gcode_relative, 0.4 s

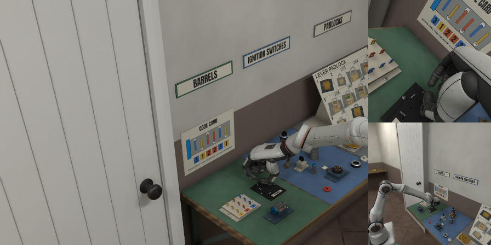R 704 92 21, 15 9 -98, 85 49 18, 1, tips 24 50 154, 26 83 156, 9 61 104, -14 56 93, -30 55 83. Base. Camera -526 939 1144, 79 -36 -49, -45 -89 -8

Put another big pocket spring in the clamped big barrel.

G91 G1 X-0.8 Y1.8 Z-3.4 A0.0 B0.0 C0.0 S1.5
M100 (middle) 0.8 0.5 1.1
M100 (ring) 0.0 0.4 1.0
